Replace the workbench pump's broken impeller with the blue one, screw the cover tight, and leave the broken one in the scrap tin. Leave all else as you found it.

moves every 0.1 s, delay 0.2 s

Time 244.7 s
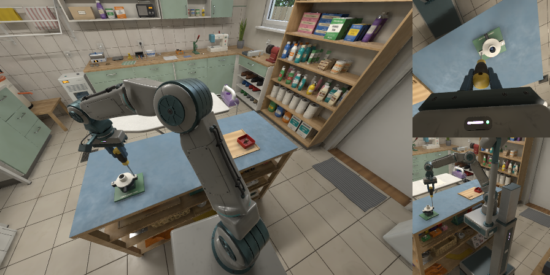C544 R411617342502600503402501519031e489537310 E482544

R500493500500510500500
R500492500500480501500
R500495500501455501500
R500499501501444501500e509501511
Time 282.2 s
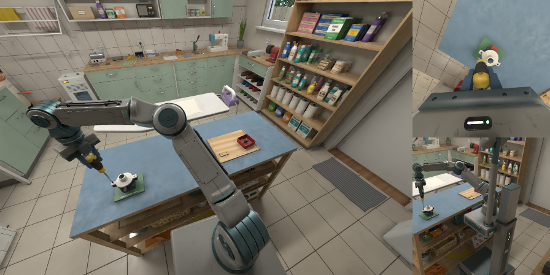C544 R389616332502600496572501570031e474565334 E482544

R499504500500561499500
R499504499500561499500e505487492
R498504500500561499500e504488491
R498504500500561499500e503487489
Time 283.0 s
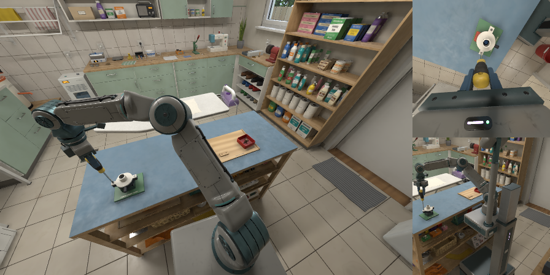C544 R388616332495600498561501421031e478553325 E482544

R499504502500561499500e497491485
R499504502500561499500e496493486
R500504502500561500500e495494485
R500504501500561500500e494494484
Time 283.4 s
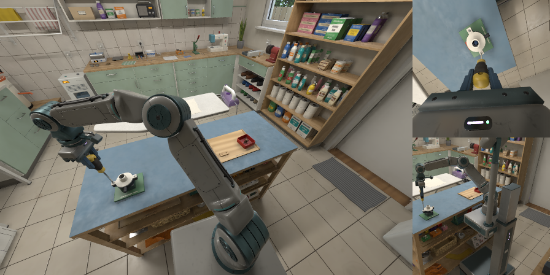C544 R388617332495600502477501403031e477549318 E482544

R500504501500561500500e493495484
R500504501500561499500e492497485
R501504501500562499500e492499486
R501505500500562500500e492499487
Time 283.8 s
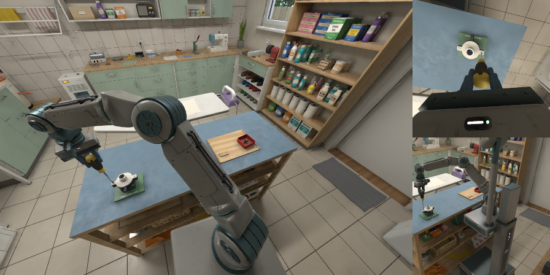C544 R388616333499600505410501457031e474547312 E482544

R501505500500561500500e492500488
R501504500500557499500e492501490
R500498500500536499500
R500492500500510500500
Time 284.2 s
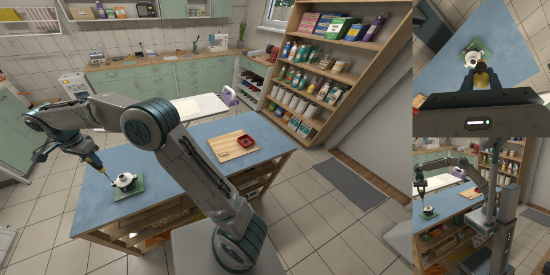C544 R389616333503600504409501542031e471546307 E482544

R500492500501479500500
R500496500501455500500
R499499500500444500500
R499499501500443500500
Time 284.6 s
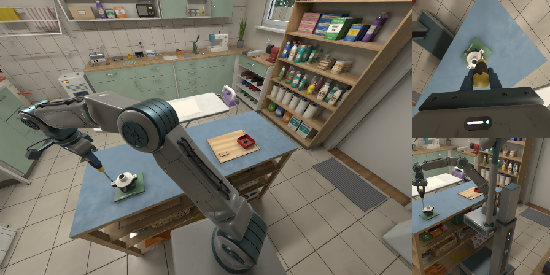C544 R389614332502600505402501521031e472546307 E482544

R500500501500443500500
R499500500500442500500e508503515
R499500500500442501500
R500500500500442501500
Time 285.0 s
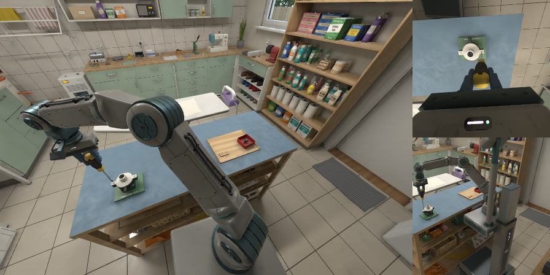C544 R388614333498600505420501440031e475546312 E482544

R500499498500442500500
R500499498501442500500
R500500499501442500500e504510517
R500501500500442500500
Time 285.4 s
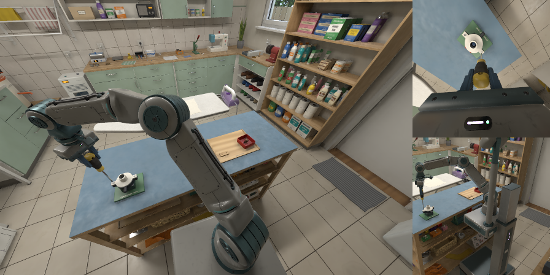C544 R388614332495600502494501400031e477548318 E482544

R500500500500443500500
R500500499500443501500
R501500498500442501500
R502500500500442501500
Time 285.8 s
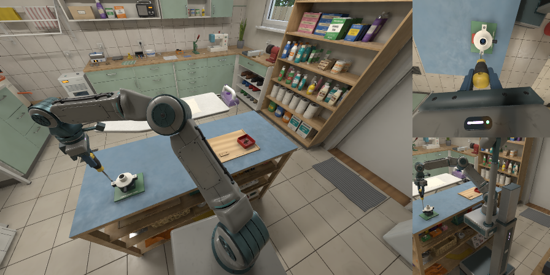C544 R388614332496600497571501430031e478553325 E482544

R501500500500442500500e496515513
R501500500501442500500
R501500500501442501500
R502500500500442501500
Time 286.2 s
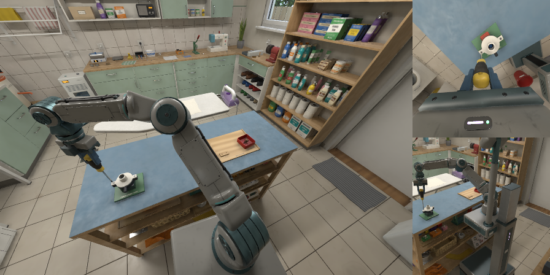C544 R389615332500600495598501519031e476559330 E482544

R502500500500442500500e494515508
R501501501500444500500
R500501501500455501500
R500501500500469501500
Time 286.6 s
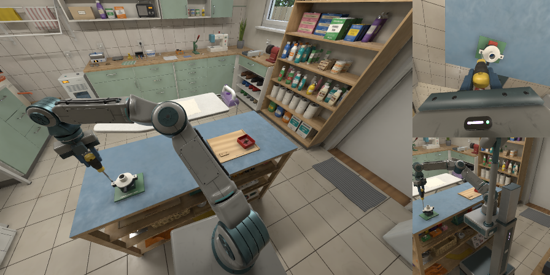C544 R389615332504600496559501580031e474565333 E482544

R501503500500484500500
R500506500500494500500
R500505500
R500504500
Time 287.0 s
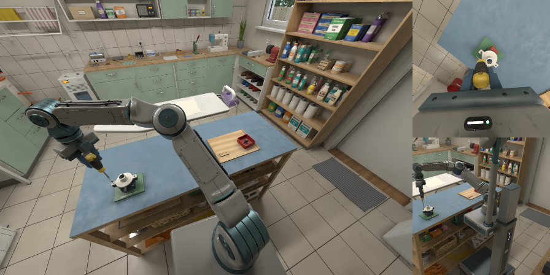C544 R389616332504600497533501594031e474566334 E482544

R500504500
hold
hold
R500504499500525499500
R499504499500550499500e503493497
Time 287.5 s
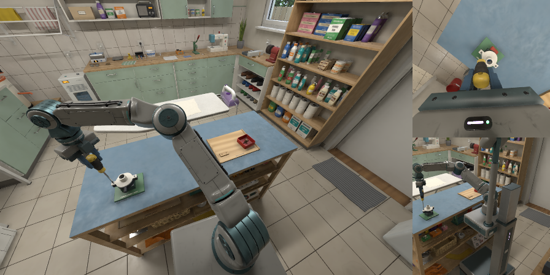C544 R389616332504600497533501594031e473566334 E482544

R499503499500560499500e505491496
R499503499499561499500
R499504500499562499500
R498504499500562499500
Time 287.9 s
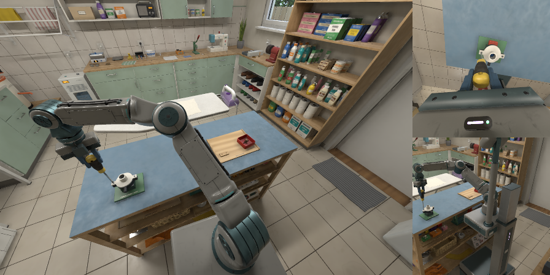C544 R389617332501600495590501543031e475562332 E482544

R498504499500561499500e505487491
R498504500500561499500e504488490
R499504501499561500500e504486488
R499504501499562500500e502486486
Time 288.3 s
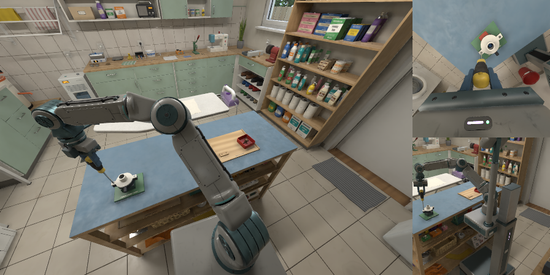C544 R388617332497600496590501456031e477556328 E482544

R498504501500562499500e500488485
R498504501500561499500
R499504502500561500500
R500504502500561500500
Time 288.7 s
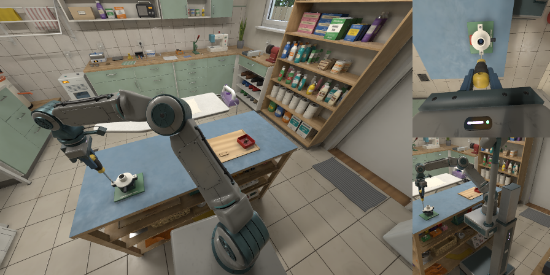C544 R388617332495600501510501401031e477551322 E482544

R500504502500562500500
R500504501500562500500
R501504501500561500500
R501504501500561500500e493498488
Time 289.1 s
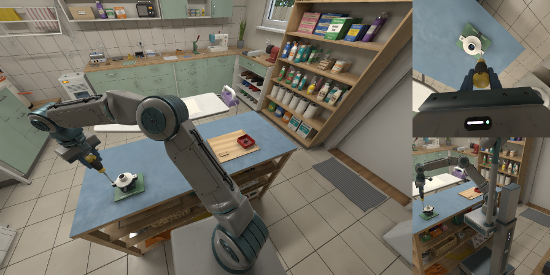C544 R388617332496600504437501422031e475547314 E482544

R500504501500562499500e492501490
R501504501499562499500
R501504500500561500500
R501503499500557500500
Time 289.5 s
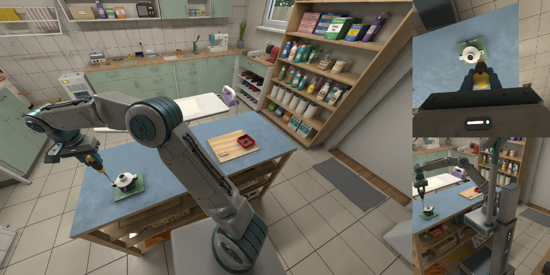C544 R389617333501600505400501501031e472546309 E482544

R501498500500537499500
R500493500500510499500
R500492500500479500500
R500495501500455501500
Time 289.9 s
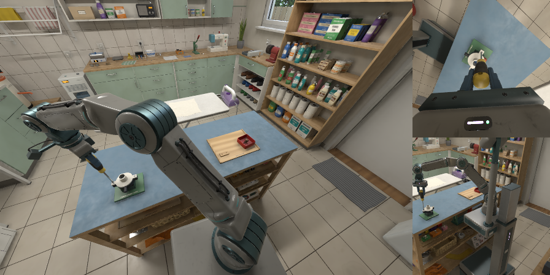C544 R389616332504600504414501551031e471546306 E482544

R500499502500445501500
R499500501501443500500
R499499499501442500500e508502514
R499500499500442500500
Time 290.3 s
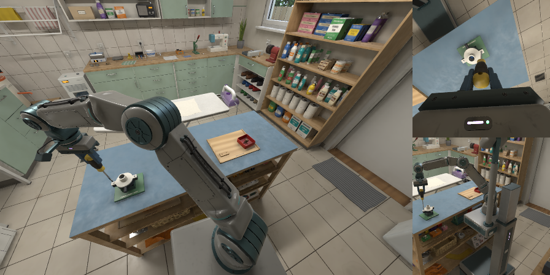C544 R389615333500600506402501479031e473546309 E482544

R499500501500442500500
R499500499500442500500
R499500498500442500500
R500500499500442501500
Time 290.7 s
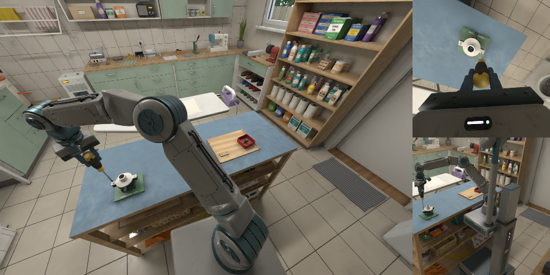C544 R388615332496600504452501412031e476547315 E482544

R501500500500443501500
R501500499500443500500e503511518
R500499499501442500500
R500500500501442501500
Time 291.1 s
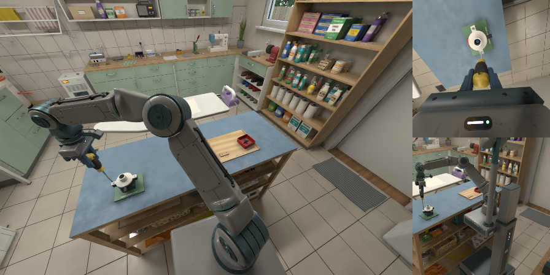C544 R388615332495600499535501406031e478550322 E482544

R501500499500442501500
R501500499500442500500
R501500500500442500500e496516513
R501500500500442500500
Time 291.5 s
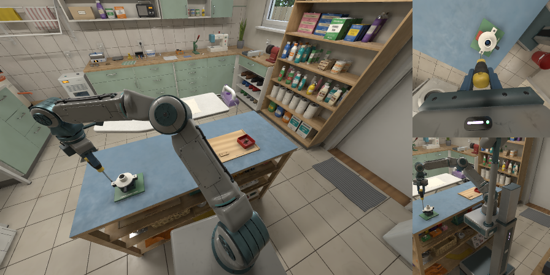C544 R388615332497600496594501466031e477556327 E482544

R502500500500442501500
R502501499501442501500
R502500500501442501500e495514508
R501500501500444500500
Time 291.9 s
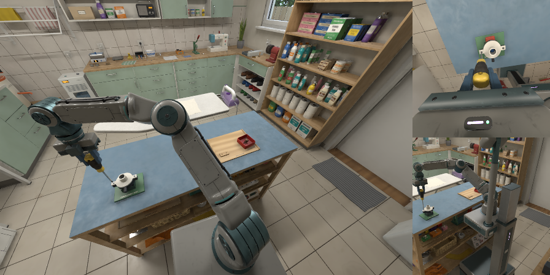C544 R389615332501600495587501549031e475561331 E482544

R500501502500455500500
R500502500500469500500
R501503499500484501500
R501505500500494500500
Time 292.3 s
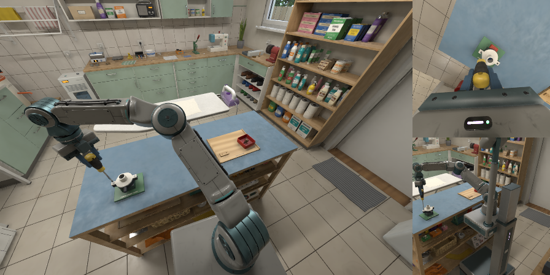C544 R389615332504600497538501592031e473566334 E482544

R500505501500499500500
R500504500
hold
hold
